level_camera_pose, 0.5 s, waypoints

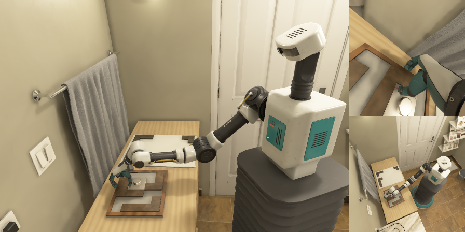R -312 816 877, 0 100 -3, -100 0 4, 58, tips 15 9 124, 23 81 125, 6 81 125, -10 42 63, -21 39 57. Base. Camera 861, -3 45 89, 100 6 0
R422704469500600497400500504058t500500500i500500500m500500500r500500500l500500500 B500500500

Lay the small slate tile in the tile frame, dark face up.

R429694471482598498408483535054t500504501r500498502l500500503
